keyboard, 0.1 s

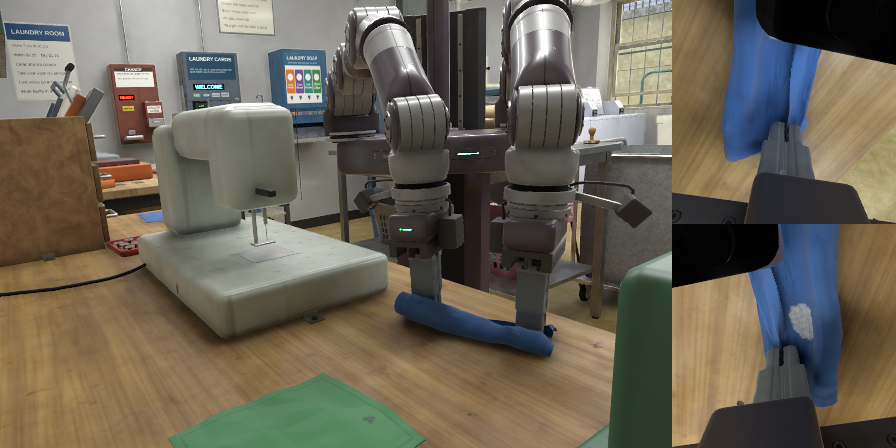R 103 232 567, 4 100 -2, -54 0 -84, 2. L 206 232 500, -3 100 0, 54 2 84, 2. Camera 1029, -1 21 98, 100 6 0

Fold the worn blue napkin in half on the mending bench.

R> w4 L> w4 l1 z2
